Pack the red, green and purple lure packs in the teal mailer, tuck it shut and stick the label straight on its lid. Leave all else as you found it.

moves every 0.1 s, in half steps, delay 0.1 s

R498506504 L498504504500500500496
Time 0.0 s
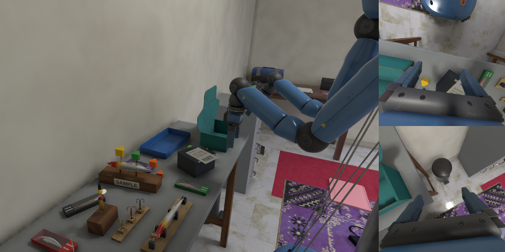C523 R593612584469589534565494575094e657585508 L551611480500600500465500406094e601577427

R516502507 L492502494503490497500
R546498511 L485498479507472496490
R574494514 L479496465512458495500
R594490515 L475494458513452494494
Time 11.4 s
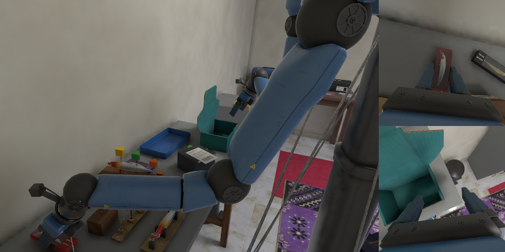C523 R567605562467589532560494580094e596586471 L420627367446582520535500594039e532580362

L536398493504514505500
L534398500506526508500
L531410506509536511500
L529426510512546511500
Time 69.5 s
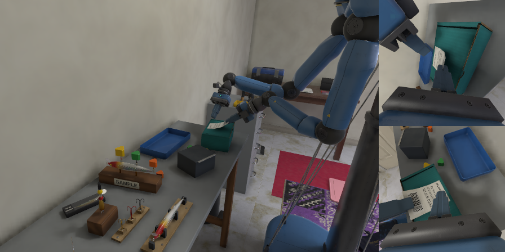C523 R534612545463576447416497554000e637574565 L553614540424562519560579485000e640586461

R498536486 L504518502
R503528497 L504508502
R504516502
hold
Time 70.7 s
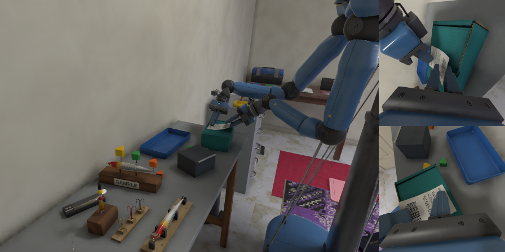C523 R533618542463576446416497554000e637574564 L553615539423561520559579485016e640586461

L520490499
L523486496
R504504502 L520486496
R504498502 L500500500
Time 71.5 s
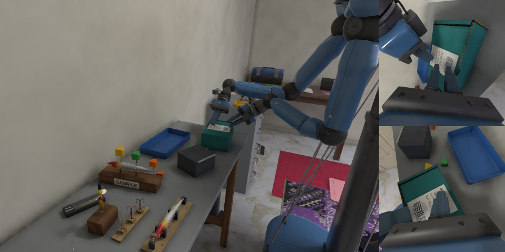C523 R539617542463576446416497554000e643578563 L552616539424561520560579485016e640586460

R521512500 L503520500
R504510502
R501504502
R500496503 L501498502
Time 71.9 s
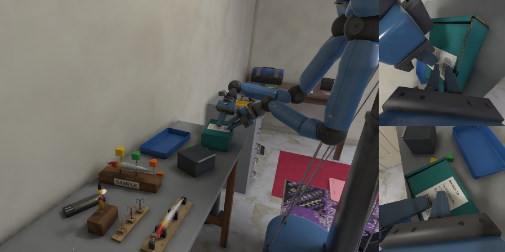C523 R542618542463576446416497554000e645578563 L552617539423561520559579485016e640586460

R499490498 L500490500
R482490476 L496492485
R468498456 L494500474
R478506464 L496508480
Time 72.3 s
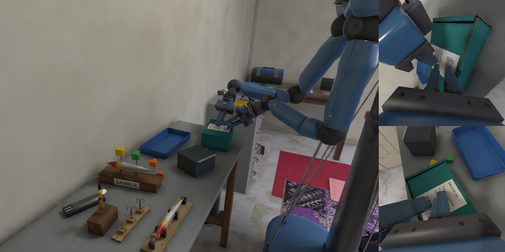C523 R538617537463576446416497554000e641577562 L551616536424561519560579485016e641587459

R494512487 L499514493
R503510500
hold
R504496505 L505498503
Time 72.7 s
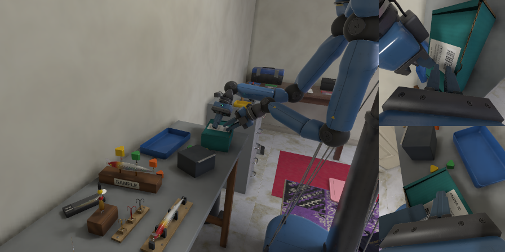C523 R536618535463576446416497554000e640576561 L550617534423561520559579485016e641586458

R506490510 L506492510
R514490548 L513492544
R524500582 L521498571
R520510564 L517508554
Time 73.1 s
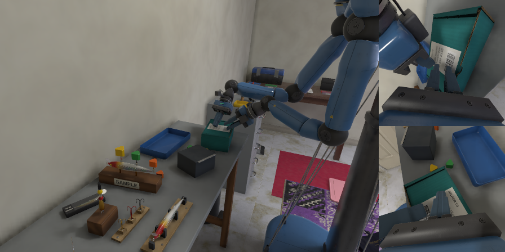C523 R538617541463576447416497554000e642577564 L552616540423561520559579485016e639586463

R508514525 L508514522
R504510502 L503512503
hold
L503506500
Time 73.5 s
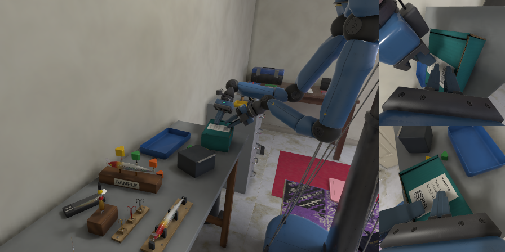C523 R540618547463576446416497554000e643577566 L553617545423561519559579485016e638586465

hold
hold
R503480503500500500510 L506482498499500498503
R505454506500500500520 L510456494500500500514
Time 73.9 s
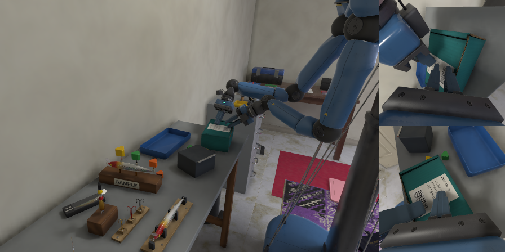C523 R540618547463576446416497554000e643577565 L553617545423561519559579485016e638586465

R513432515 L521436485
R521422525500500500538 L534430472500500500526
R524416529 L540426467
R524418532500500500537 L540428469500500500515
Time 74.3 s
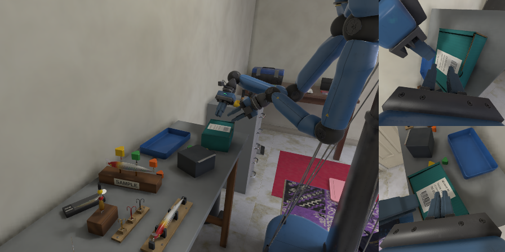C523 R543600552463576447416497554028e643577567 L559601539424561520560579485042e640586460

R520430527 L535438473
R515446524 L527452480
R509472514 L515474490
R504492505
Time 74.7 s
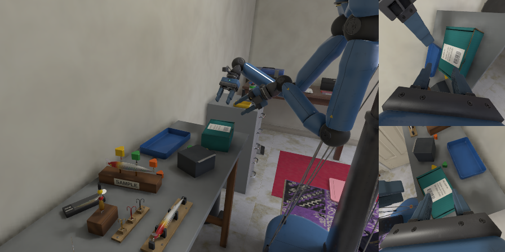C523 R546588556463576447416497554051e641576570 L565590534424561520560579485050e642587458

hold
hold
hold
L504502502
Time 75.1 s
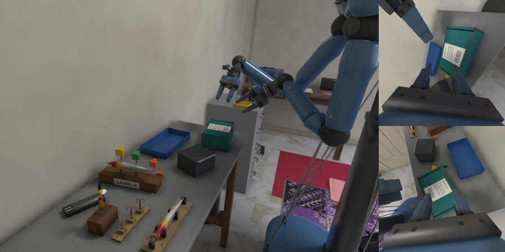C523 R546588556463576447416497554051e641576570 L565590534424561520560579485050e642587458

R504502502
hold
hold
hold
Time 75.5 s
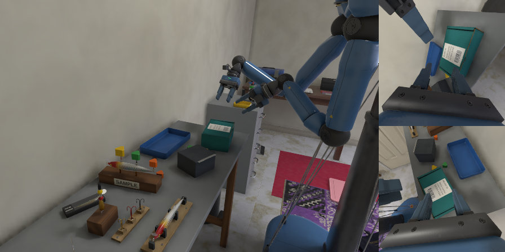C523 R546588556463576447416497554051e641576570 L565590534424561520560579485050e642587458

hold
hold
hold
hold
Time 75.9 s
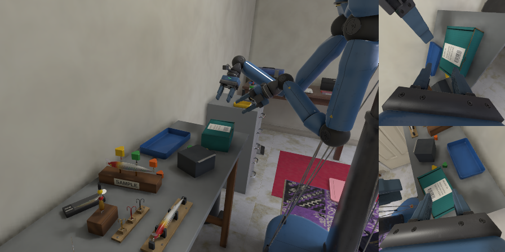C523 R546588556463576447416497554051e641576570 L565590534424561520560579485050e642587458

done
